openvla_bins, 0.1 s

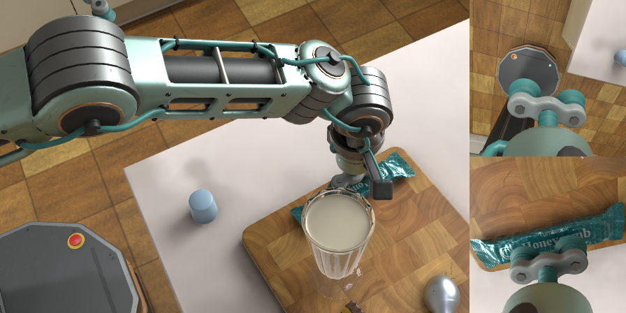R 171 36 924, 11 53 84, -87 46 -17, 40. L -188 -208 887, 11 53 84, 41 75 -53, 40. Camera 1777, -11 -53 -84

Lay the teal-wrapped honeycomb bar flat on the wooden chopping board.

125 117 117 128 128 128 255 128 128 128 128 128 128 255
